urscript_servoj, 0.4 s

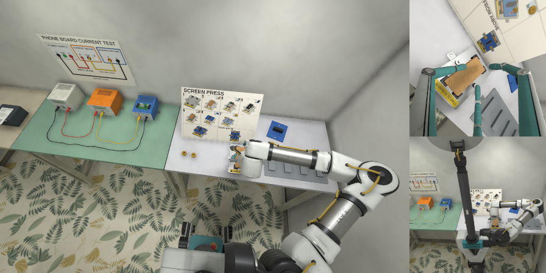R joints 106 50 -109 128 -127 74 -29, 533 -156 76, 59 -3 -80, 34 -90 28, 65, tips 0 -39 199, 33 19 199, -34 20 199. Torso joints 338. Base. Camera 83 -1 997, 50 5 -87, 10 -100 0
servoj([1.8437, 0.8752, -1.9061, 2.2392, -2.2141, 1.2935, -0.5124])
rq_move(160)
set_thumb([0.000, -0.039, 0.199])
set_index([0.033, 0.019, 0.199])
set_middle([-0.034, 0.020, 0.199])
set_torso([0.338])
set_base([0.000, 0.000, 0.0000])

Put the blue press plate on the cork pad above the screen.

servoj([1.8220, 0.9884, -1.8291, 2.1042, -2.0319, 1.2099, -0.4058])
rq_move(190)
set_thumb([0.000, -0.025, 0.198])
set_index([0.020, 0.011, 0.197])
set_middle([-0.020, 0.012, 0.198])
